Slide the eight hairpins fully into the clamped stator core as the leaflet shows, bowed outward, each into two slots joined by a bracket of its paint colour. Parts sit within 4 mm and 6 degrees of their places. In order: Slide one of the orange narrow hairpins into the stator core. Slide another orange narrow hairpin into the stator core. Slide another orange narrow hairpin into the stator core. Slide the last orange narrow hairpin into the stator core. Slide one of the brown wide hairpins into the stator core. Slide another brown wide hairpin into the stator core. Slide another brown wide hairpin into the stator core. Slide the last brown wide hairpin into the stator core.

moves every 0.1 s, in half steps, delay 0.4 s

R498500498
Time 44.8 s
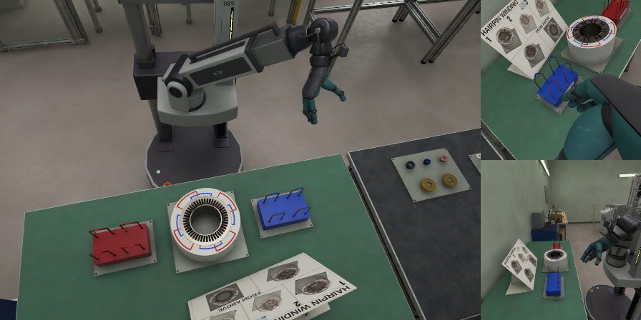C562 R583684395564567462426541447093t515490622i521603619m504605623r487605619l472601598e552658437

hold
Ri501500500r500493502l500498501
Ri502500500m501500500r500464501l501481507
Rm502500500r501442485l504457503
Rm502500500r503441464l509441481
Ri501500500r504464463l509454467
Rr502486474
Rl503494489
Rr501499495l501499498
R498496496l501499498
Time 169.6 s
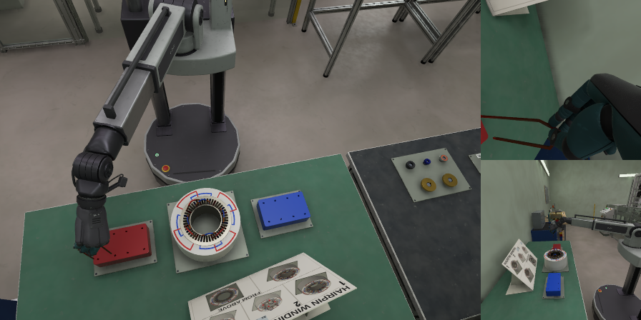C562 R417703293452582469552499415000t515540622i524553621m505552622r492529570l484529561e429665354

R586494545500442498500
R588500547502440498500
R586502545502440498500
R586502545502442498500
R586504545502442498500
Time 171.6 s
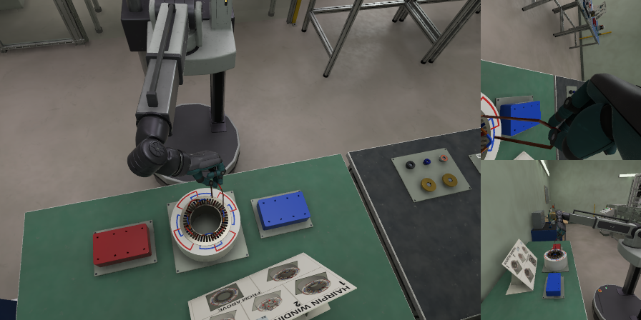C562 R501693335547582467557500582000t515540622i524553621m505552622r492529570l484529561e463656351

R498502498500500500500
hold
hold
R494504496500504502500
R490506491500510504500
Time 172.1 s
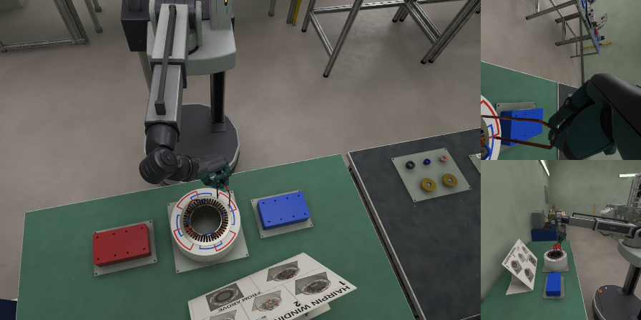C562 R503699336549582469555500584000t515540622i524553621m505552622r492529570l484529561e465661351

R488508491500510504500
R490506493500508502500
hold
R496500498500502500500
hold
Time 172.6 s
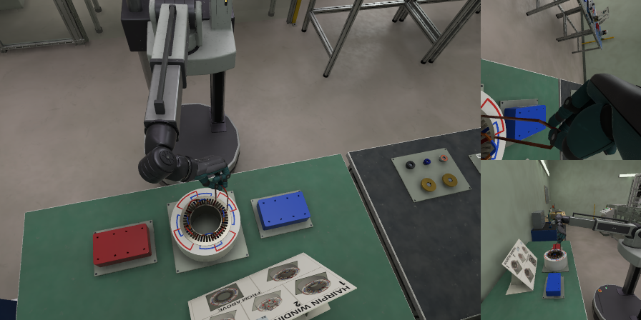C562 R501700335545583466559501581000t515540622i524553621m505552622r492529570l484529561e464661352

hold
R500500500
R500502500
R502504498
R504506498
R504508498
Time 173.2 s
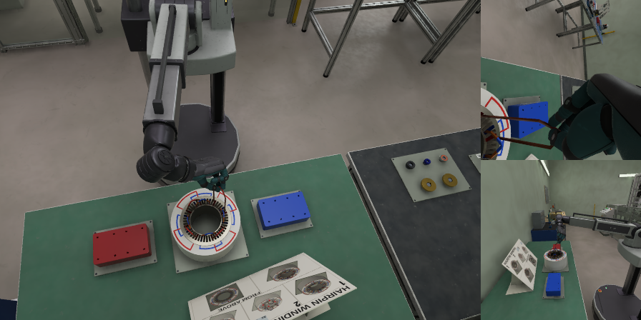C562 R501700334544583465561501580000t515540622i524553621m505552622r492529570l484529561e463661352

R502508498
R500508498
R500508500
R498506500
R498504500
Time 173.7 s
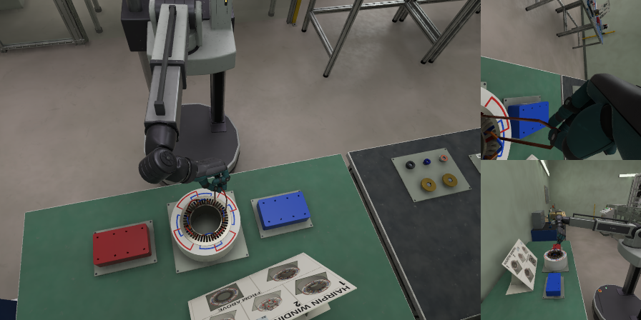C562 R502702334544583465561501580000t515540622i524553621m505552622r492529570l484529561e464663352

hold
hold
hold
R498518498
R498536498
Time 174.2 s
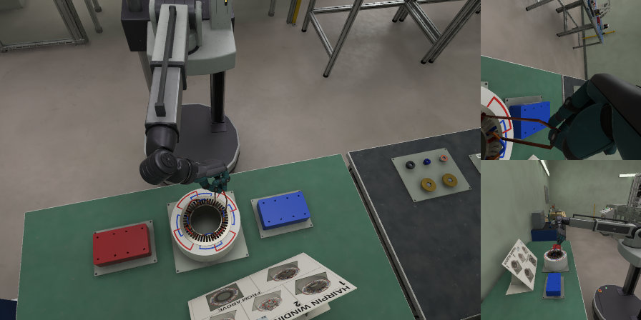C562 R502703334544583465561501580000t515540622i524553621m505552622r492529570l484529561e464664352

R498552498
R498562500
R498566500
R498562500
R498552500
R498542500
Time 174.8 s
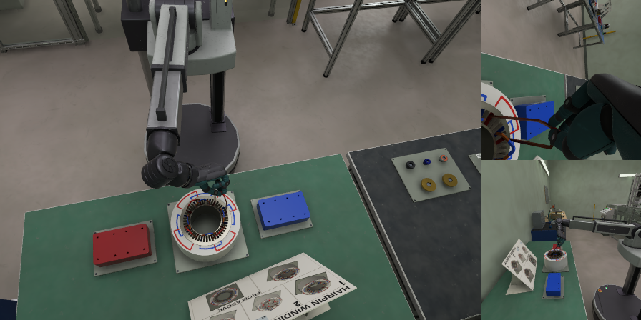C562 R502712334544583465561501580000t515540622i524553621m505552622r492529570l484529561e464673352

R498532500
R498524498
R498512498
hold
hold
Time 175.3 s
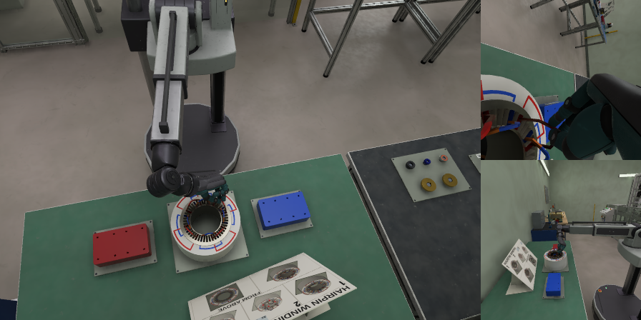C562 R501727334544583465561501580000t515540622i524553621m505552622r492529570l484529561e464684352

R500502500t502513494i499495498m500494497r500500498l500500502
Rt500504498i500498499m500498499r500500499l500500501
Rt500499500i500501500m500501500r499500500l501500500
R498500498r499500500l501500500
Rm500501500r500500499
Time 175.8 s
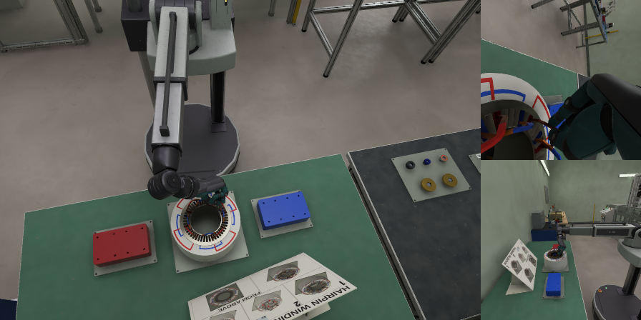C562 R501729334544583465561501579000t515540622i524553621m505552622r492529570l484529561e464686352

R498496498t500499500i500501501m500501500r500500499
R498482500t500497500i500503501m500503500
R500466500t500493500i500508502m500507500r500501502l500500502
R500448498502502504500t500491500i500510502m500510500r500501503l499502506
R500436496501504510500t500490500i500511501m501512500r500502505
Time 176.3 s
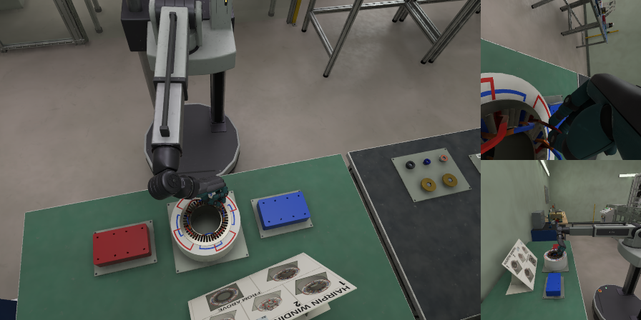C562 R501729334544583465561501579001t515538622i524554621m505554623r492529570l484529561e464686352

R497420490503506524500t500492500i500509500m501510500r500501503
R493412482506510538500r499501503l500501503
R488416469506510544500t500498500
R484426461504508544500r500501502l500501502
R480440461504506538500l500501502
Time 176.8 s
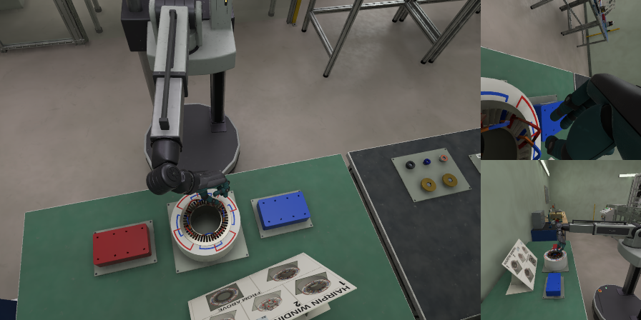C562 R501717334538585465562504578025t515527622i524567623m506567623r492530575l483531566e467670352

R482452465502504530500l500501502
R484462469501504522500l500501502
R487474477501502514500
R491484487
R496494496
